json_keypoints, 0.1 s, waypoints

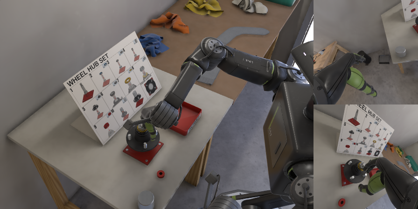R 509 -7 170, -1 -1 -100, 46 -89 0, 46, tips 15 16 125, 24 77 125, 6 77 126, -10 40 65, -21 39 60. L 400 362 224, 0 0 -100, -100 0 0, 96, tips 15 12 123, 21 -106 124, 4 -106 125, -13 -107 122, -28 -104 102. Base. Camera 388 635 989, 10 -68 -72, -99 -15 0
{"right": {"points": [510.5, -5.9, 289.7, 493.9, 22.2, 169.7, 524.0, -36.5, 169.9], "thumb": [15.0, 16.4, 124.6], "index": [23.7, 77.3, 125.2], "middle": [6.1, 77.3, 125.5], "ring": [-9.7, 39.8, 65.4], "little": [-21.5, 39.4, 59.5]}, "left": {"points": [400.4, 362.0, 343.8, 342.1, 361.8, 223.9, 458.1, 361.8, 223.6], "thumb": [15.0, 12.0, 123.1], "index": [21.1, -105.6, 124.2], "middle": [4.0, -106.2, 125.3], "ring": [-12.6, -106.9, 121.5], "little": [-28.2, -104.4, 102.2]}, "base": [0.0, 0.0, 0.000]}

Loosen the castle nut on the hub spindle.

{"right": {"points": [518.9, -16.5, 301.5, 504.7, 13.0, 181.4, 529.6, -48.2, 181.6], "thumb": [15.1, 16.2, 124.6], "index": [23.6, 77.1, 125.6], "middle": [6.0, 77.2, 125.7], "ring": [-9.7, 39.8, 65.6], "little": [-21.3, 39.4, 59.6]}, "left": {"points": [400.5, 361.5, 344.0, 342.4, 361.4, 224.1, 458.4, 361.4, 224.0]}, "base": [-0.1, -0.2, 0.000]}
